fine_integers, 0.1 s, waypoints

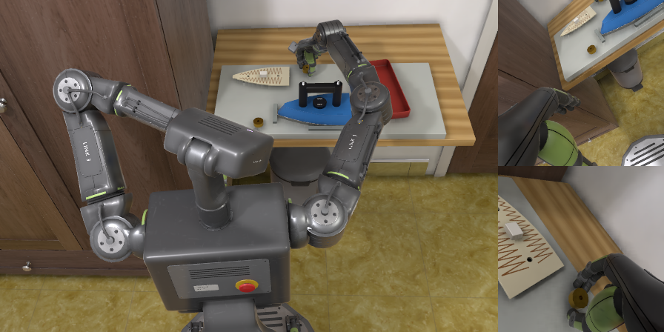R 697 -265 36, 0 0 -100, 95 32 0, 30, tips 15 25 124, 24 69 125, 6 70 125, -10 40 62, -22 40 56. L 230 -7 132, -12 0 -99, -99 0 12, 96, tips 15 12 123, 21 -106 124, 4 -106 125, -13 -107 122, -28 -104 102. Base. Camera -554 -100 1074, 64 3 -77, -4 -100 -7
69744,-26539,3604,-18321,-25515,-78,3037,1482,2454,12357,2408,6932,12505,649,7049,12489,-982,3995,6183,-2158,3976,5593,23020,-690,13183,21611,-21576,-1321,9600,1509,1200,12309,2108,-10567,12423,398,-10621,12529,-1253,-10689,12155,-2814,-10438,10221,0,0,0

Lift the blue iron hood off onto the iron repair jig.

69746,-26538,4606,-18312,-25498,2,4075,1579,1813,12459,2308,7281,12555,653,7171,12533,-981,3992,6375,-2172,4002,5820,22975,-764,13197,21615,-21583,-1312,9600,1509,1197,12310,2108,-10567,12423,398,-10621,12529,-1253,-10689,12155,-2814,-10438,10221,-37,47,-3
